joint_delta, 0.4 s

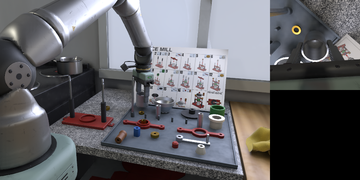R joints 15 58 10 72 -11 51 43, 675 -98 63, 0 0 -100, 71 70 1, 56. Torso joints 562. Camera -289 -352 414, 91 27 -30, 29 -96 1

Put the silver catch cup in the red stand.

R501398517556505548515490
